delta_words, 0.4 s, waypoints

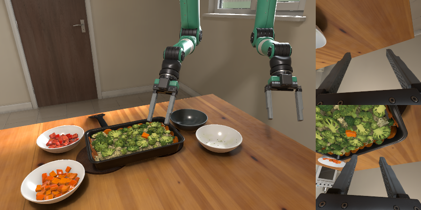R -4 343 659, -25 75 -61, 93 1 -36, 49. L 413 336 654, -10 74 -66, 99 0 -15, 80. Base. Camera 468, -1 40 92, 100 2 0

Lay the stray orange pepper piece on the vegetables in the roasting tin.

R right 6 up 3 near 3 tipnear 1 L right 0 B500500500
